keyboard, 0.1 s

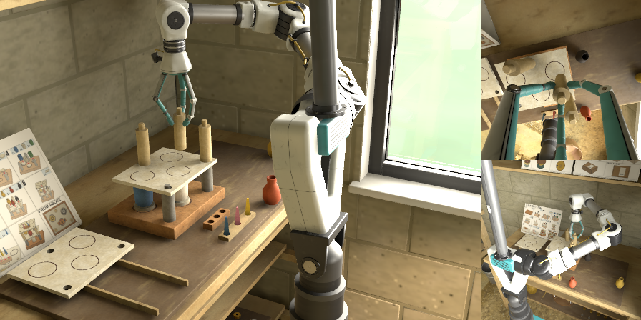R -183 631 1674, 0 100 1, 94 0 33, 28, tips 0 -19 199, 17 11 199, -19 12 199. Base. Camera 887, -1 41 91, 100 2 0

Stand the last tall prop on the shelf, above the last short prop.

> a2 r3 s23 x14 middle 1 -1 0
